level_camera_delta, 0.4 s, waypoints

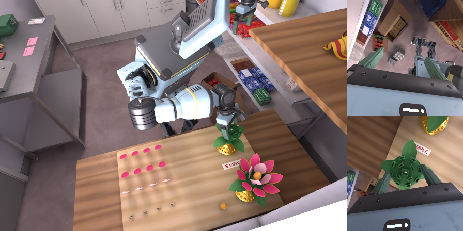R 210 727 440, 28 94 -19, -59 1 -81, 81. L 331 549 975, 0 100 0, -76 0 -65, 110. Base. Camera 890, -6 81 59, 100 7 0

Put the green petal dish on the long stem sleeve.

R500500500500500500514 L500500500
